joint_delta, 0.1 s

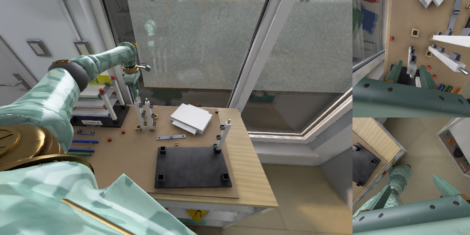R joints 136 68 -110 126 156 -120 98, 324 -297 411, 0 0 -100, 0 -100 0, 110. L joints 84 61 -85 50 120 -103 -39, 488 587 221, 0 0 -100, -86 -51 0, 46. Torso joints 450. Base. Head 34 45. Camera 101 46 640, 58 40 -71, 57 -82 0

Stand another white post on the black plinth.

L491498501496496512492500 B500500500
